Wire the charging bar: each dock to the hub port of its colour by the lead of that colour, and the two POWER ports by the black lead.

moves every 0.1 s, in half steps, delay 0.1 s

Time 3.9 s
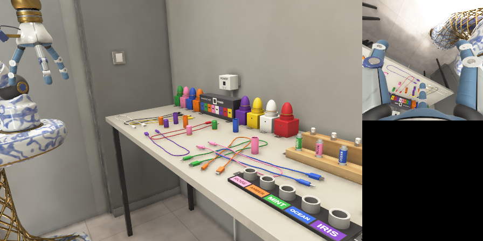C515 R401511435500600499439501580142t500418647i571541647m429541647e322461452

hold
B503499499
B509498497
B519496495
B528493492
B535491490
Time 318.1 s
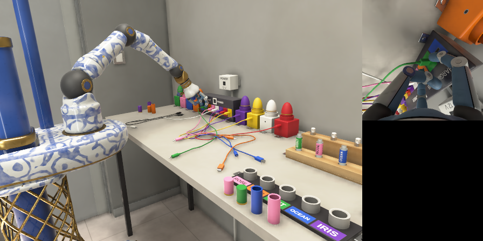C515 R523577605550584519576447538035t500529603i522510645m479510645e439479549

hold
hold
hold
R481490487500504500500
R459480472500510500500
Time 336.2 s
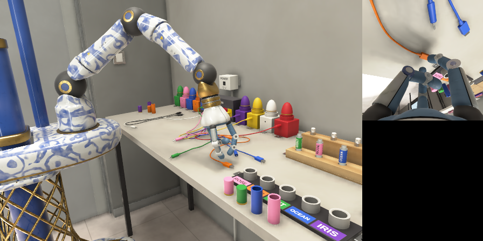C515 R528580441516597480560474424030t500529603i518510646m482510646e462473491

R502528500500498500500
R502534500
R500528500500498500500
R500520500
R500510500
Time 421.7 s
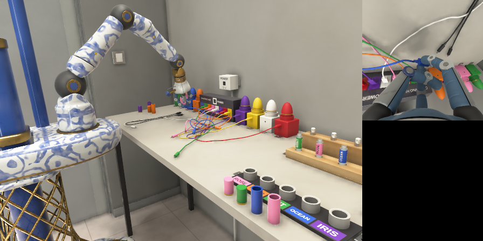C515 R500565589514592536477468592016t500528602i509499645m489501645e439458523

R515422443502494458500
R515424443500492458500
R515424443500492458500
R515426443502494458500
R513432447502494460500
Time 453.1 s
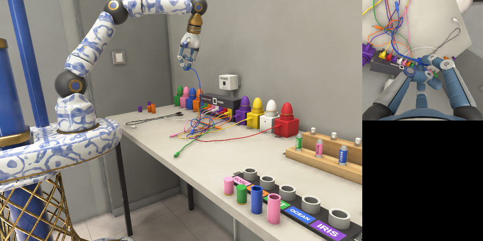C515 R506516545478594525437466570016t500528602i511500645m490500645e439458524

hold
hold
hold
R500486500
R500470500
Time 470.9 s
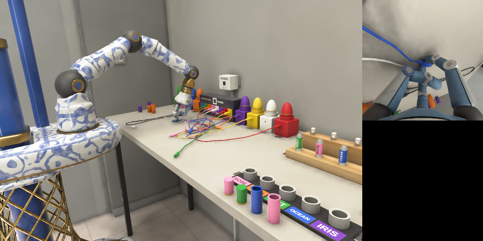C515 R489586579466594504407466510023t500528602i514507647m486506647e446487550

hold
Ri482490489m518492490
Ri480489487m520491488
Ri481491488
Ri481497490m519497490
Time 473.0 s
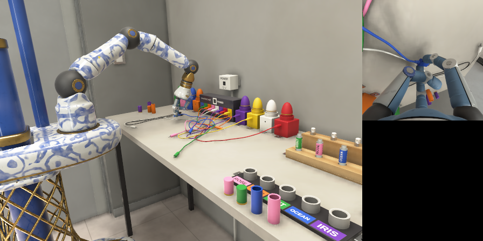C515 R489578579466594505407466513020t500528602i513501644m487500644e444483549

R504462506502548504500
R511474513502556504500
R517486521504558504500
R521494523504558504500
R519500523504560502500
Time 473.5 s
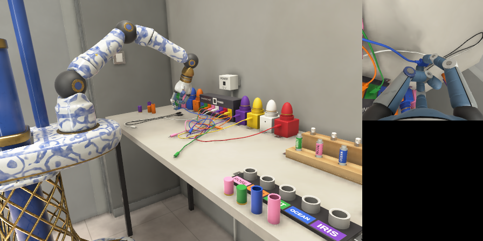C515 R492571583470592524426462556020t500528602i513501644m487500644e442476545

R517502521504558502500
R515502521504558502500
R515504521506558500500
R513504521506558500500
R513504521504558500500
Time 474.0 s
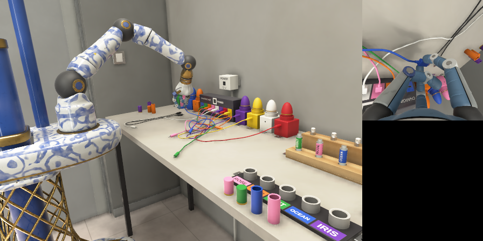C515 R496572589486591540466458584020t500528602i513501644m487500644e438473546

R515504523504558500500
R513504523504558498500
R513504523504558498500
R513504525504558498500
R513506527504558496500
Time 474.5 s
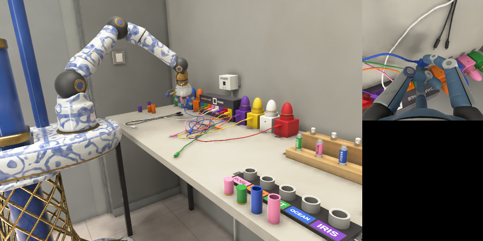C515 R501573596509589544513455588020t500528602i513501644m487500644e431471549

R515504527504558496500
R517504529504560496500
R519504531504558496500
R521506531504558496500
R524506533502558496500
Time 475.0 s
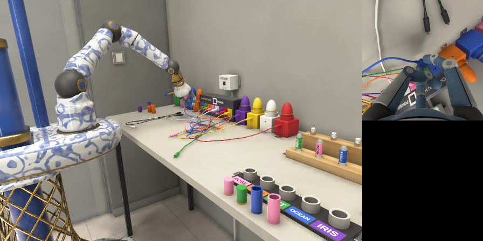C515 R506575603533587536555451568020t500528602i513501644m487500644e421476558

R528504533502552494500
R529502529502536494500
R525504519502520498500
R517502511
R512502507500502498500
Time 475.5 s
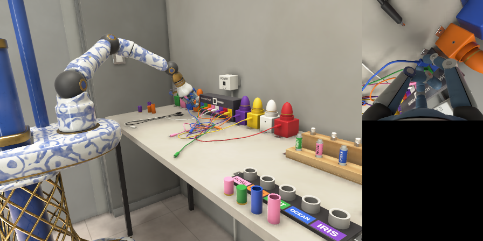C515 R513576609544586526571449549020t500528603i513501644m487500644e416487567

hold
R502500502
hold
hold
R504504500500500502500
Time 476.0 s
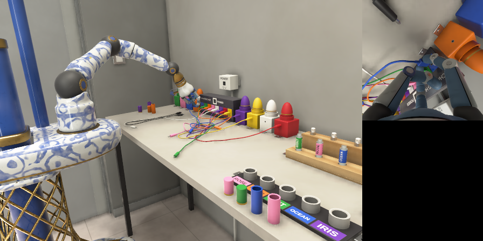C515 R514576609545586526571449549020t500528602i513501644m487500644e416489567

R506508500500498504500
R506508498500498504500
R502502498
hold
hold
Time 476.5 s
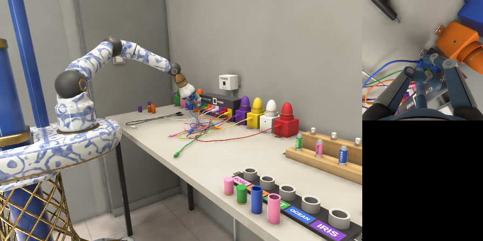C515 R515577610542587526571450550020t500528602i513501644m487500644e419489567

hold
R504500500
R508500502
R512502507
R512500507
R512500507
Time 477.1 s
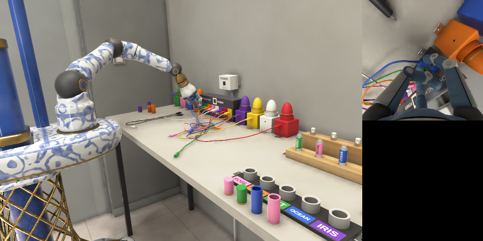C515 R517577611542587526571450550020t500528602i513501644m487500644e420491568

R512500507
R512500507
R510500506
R508500504500500500500
hold
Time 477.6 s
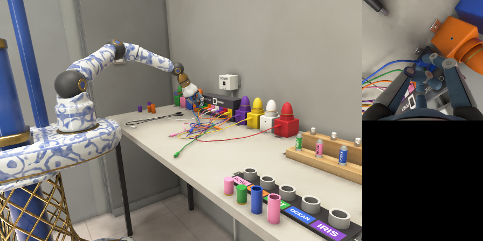C515 R519577612542587526571451550020t500528602i513499644m487499643e422494568

R504500502
hold
hold
R508502504504498500500
R514500507508498498500
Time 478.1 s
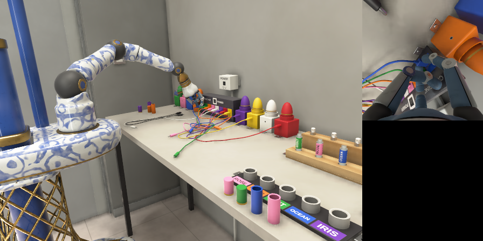C515 R519577612542587526571450550020t500528602i513499644m487498643e422494568

R516500509502500494500
R514500509493500488500
R512502509498500494500
R510502504512500505500
R506502500510500504500
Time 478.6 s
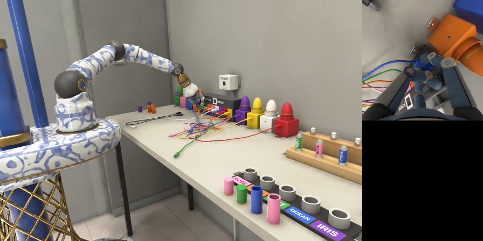C515 R521577613544585529570447549022t500528602i513495642m487494641e423493567

R500502498498502498500
R498502500
R498500500498500498500
R500498498
R500498500
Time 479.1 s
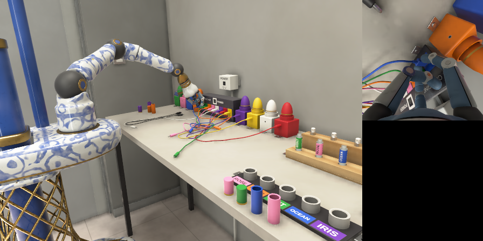C515 R520577612545585528569447549021t500528602i513497643m487496643e422493568

hold
hold
R504500502498500502500
R506500504
R510498504506500504500
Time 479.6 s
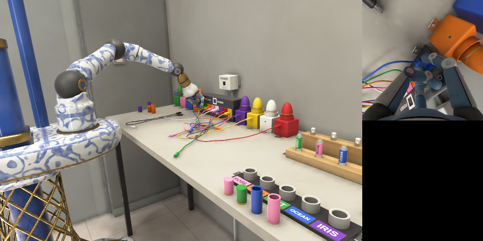C515 R520577612544586527570448549021t500528602i513498643m487496643e422493568

R510498504512500505500
R510502504498500496500
R506506506481500487500
R504502508483500487500
R506498504496500496500
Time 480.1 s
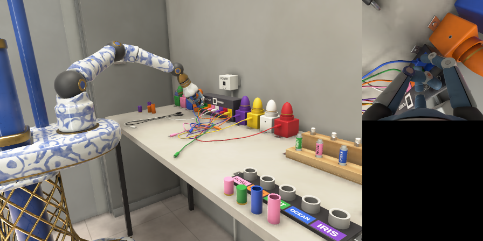C515 R521577613547585523568448552021t500528602i513497643m487495642e420496569

R508500500512500507500
R508506500521500511500e537468474
R506504500512500507500
R504498502498500498500
R498500502492500496500
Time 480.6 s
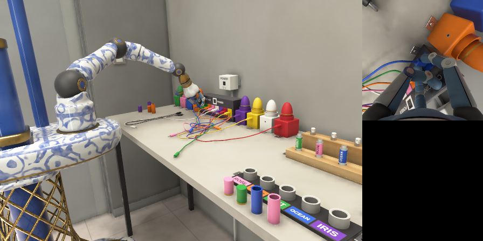C515 R521577613544585529570447548021t500528602i513497643m487495642e424492567

R494500498
R494500496
R496498498
hold
hold
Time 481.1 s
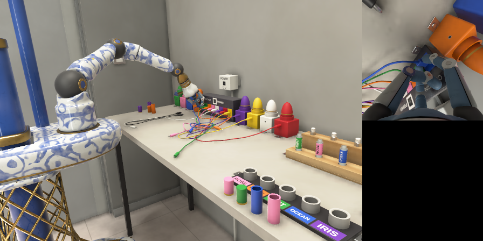C515 R520577612545585528569447549020t500528602i513500644m487499644e422492567

hold
hold
R498496498
hold
hold
hold
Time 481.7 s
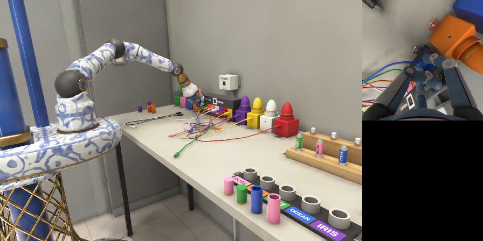C515 R520577612545585528570447549020t500528602i513501644m487499644e422492567

R496498498
R494498496
R494496496
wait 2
Ri501502498m499502499
Ri512507499m488507499
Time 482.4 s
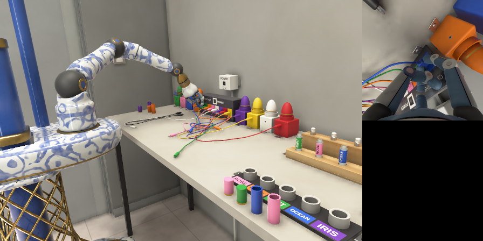C515 R519577612545585528570448549021t500528603i513503645m487501645e421491567

Ri511506498m489506498
Ri512507499m488507499
Ri501502502m500503502
Ri496500502m506501504
Ri493498502m514498502
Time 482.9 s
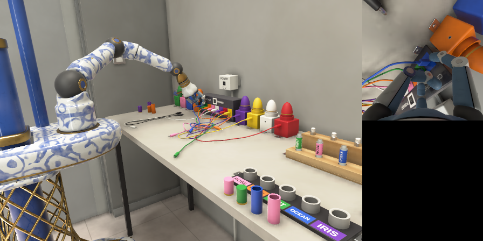C515 R519576612545585528569447549038t500528602i525510644m476509643e421491567

Rm513497502
Rm504499500
Ri498500501m498500500
Rm493501498
Rm490502497
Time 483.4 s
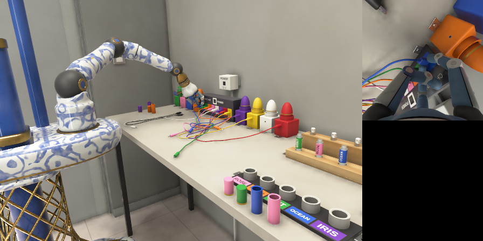C515 R519576612545585528570447549027t500528602i518509646m485508647e421491567

Rm496501499
R498500498m501501501
R479492489
R453482482500496502500i499501500m503500501
R418478496498490506500
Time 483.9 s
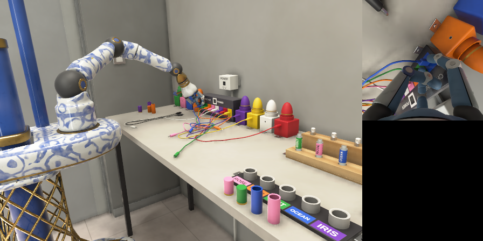C515 R517576611545585528569447549030t500528603i517509647m481509646e420489567

R391482521493484512500
R384494542491482514500
R389508553493482514500m501501500
R430524539496486510500e478504505
R469536519498492506500e502510506
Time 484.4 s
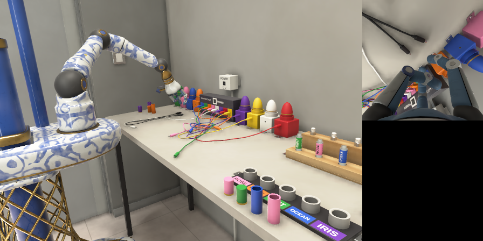C515 R491574617534589530566455560029t500528602i517510647m483509646e405481566

R492528504e508510504
R498512500e504504502
Re502502500
hold
hold
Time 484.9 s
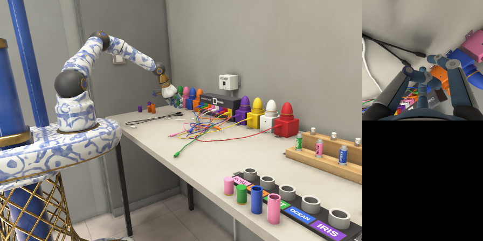C515 R487579619530591530565458563029t500528602i517510647m483510646e405483567

hold
R498508498498502500500
R496516496498506500500
R496524498500508500500
R498528500500510500500
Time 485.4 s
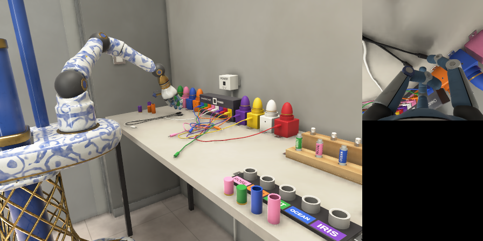C515 R486582619531591528567458561028t500528602i517510647m483510646e404485568

R498528500
R498522500
R500512498
R502506498
R500502500
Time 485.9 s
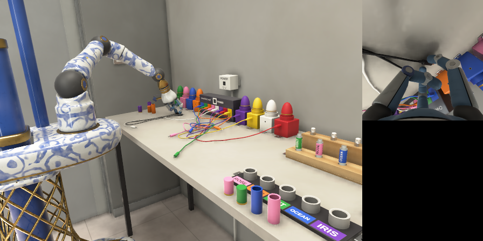C515 R486587619532591527569458559028t500528602i517510647m483510646e404488570

hold
hold
R500500500
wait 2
R500500500
R500502500
hold
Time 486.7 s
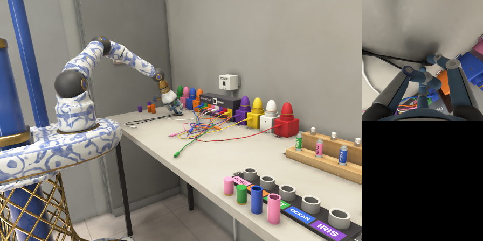C515 R486587619532591527569458559028t500528602i517510647m483510646e404488570

hold
hold
hold
R500502500i500499500
hold
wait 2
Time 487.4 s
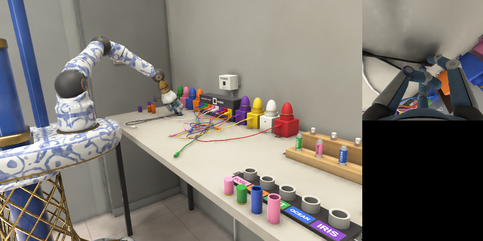C515 R486587619532591527569458559028t500528602i516510646m483510646e405488570

R500500498i500498501
R500498498500498500500i501498501
hold
R500500500
Ri500499499
Ri500499498
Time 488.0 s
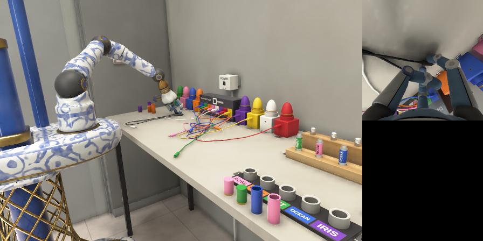C515 R486587619532591527568458560028t500528602i517509647m483510646e405487569

Ri500500498
hold
Ri482491492m517490494
Ri482491493m518489492
Ri484492494m516491493
Ri482493492m520491489
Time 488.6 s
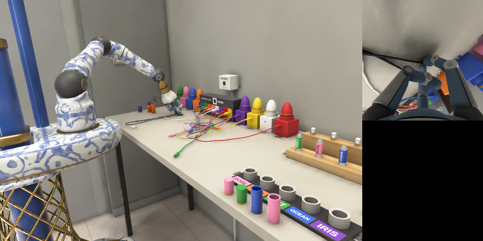C515 R486587619532591527568458560017t500528602i510503644m490504644e405487569

Ri480494490m520492488
Ri480496490
hold
hold
Ri481498490
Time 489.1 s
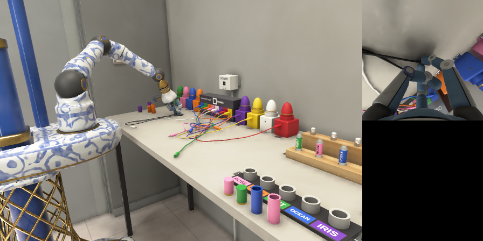C515 R486587619532591527568458560016t500528602i509500644m490501645e405487569

hold
hold
hold
R498488500
R498474500
R500470500
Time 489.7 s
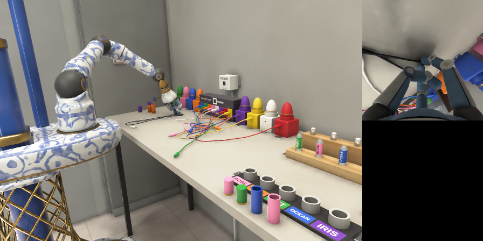C515 R486585619532591527568458560016t500528602i509499644m490500644e404486569

R502476500
R500488500
hold
hold
hold
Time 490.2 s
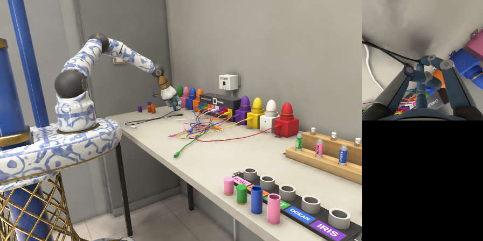C515 R486581619532591527568458560016t500528602i509499644m490500644e403485568

hold
hold
R498476496
R497454488500502500500
R514444465500506500500
R539448440500508502500e517458473
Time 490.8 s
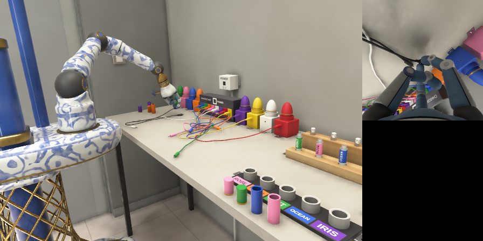C515 R486575617532591527569458559016t500528602i509499644m490500644e401480566

R558460423498508502500e535462472
R566472417498510502500
R570482417498510502500
R572486417498510502500
R574488417498512502500
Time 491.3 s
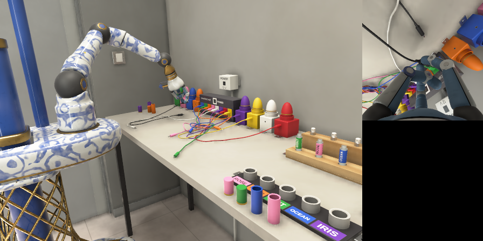C515 R500567599533591524574459554016t500528603i509499644m490500644e410474561

R576488424498512500500
R581492438498508500500
R584496456500506500500
R569502483500506500500
R544502506
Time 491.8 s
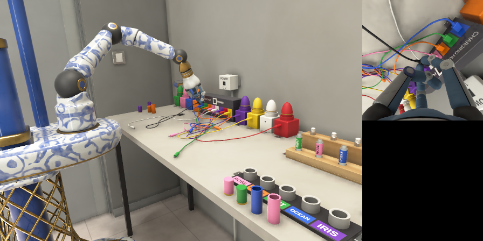C515 R523565581534592520579461547016t500528602i509499644m490500644e428478557

R523502513
R512502509
R506500502
R502498502
hold
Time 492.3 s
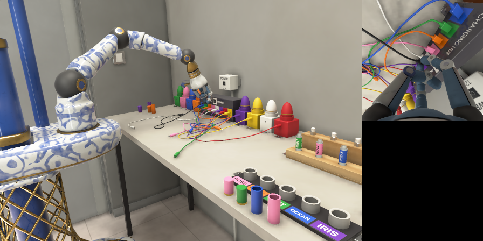C515 R528565583534592519579461547016t500528603i509499644m490500644e430482558

R500500500
hold
hold
R510502504500498502500
R517504511
R519504511500498502500
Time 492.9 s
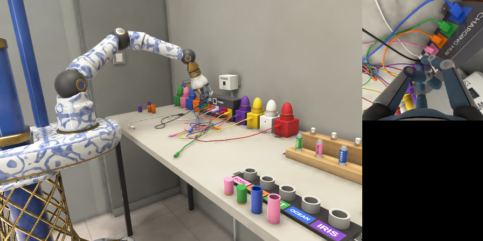C515 R530566584533592520579461548016t500528602i509499644m490500644e432483558

R514500509
R512500507
R512500507
R510500504
R508500504
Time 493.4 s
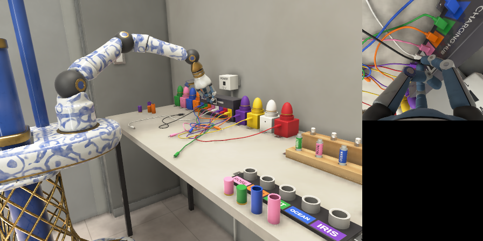C515 R533566585533592520579462548016t500528602i509498644m490499644e435486558

R506500504
R504500502
hold
hold
R508500504507500488500
